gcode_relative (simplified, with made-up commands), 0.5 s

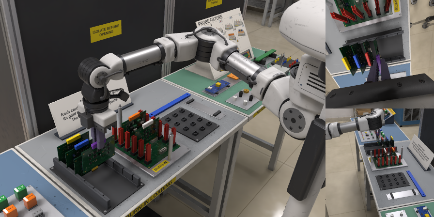R 600 397 147, 2 0 -100, -96 -27 -2, 8. Base. Camera -121 686 737, 70 -49 -52, -55 -83 5

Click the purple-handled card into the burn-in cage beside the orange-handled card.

G91 G1 X54.6 Y-63.2 Z49.1 A0.0 B0.4 C0.1 S0.0
